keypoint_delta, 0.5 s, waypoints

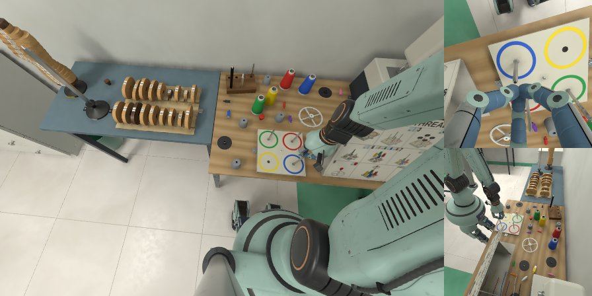R 315 601 212, 0 100 0, -64 0 77, 0, tips 0 -6 146, 6 4 146, -6 4 147. Base. Camera 739, 0 93 36, 100 0 0

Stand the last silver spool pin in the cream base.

R456478605524500497477499512t500486501i511506500m489506500 B500500500
